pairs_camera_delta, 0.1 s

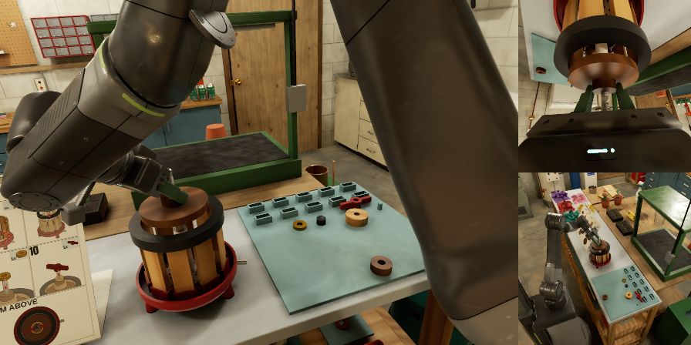R -159 39 560, 42 40 81, -84 -17 51, 40. Base. Camera 471, -7 -91 -41

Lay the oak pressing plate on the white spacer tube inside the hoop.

position x=+3 y=+29 z=+13 rotation rx=-0.1 ry=-0.1 rz=+0.1 grip=-10 | base forward=+0 left=+0 turn_left=+0.0
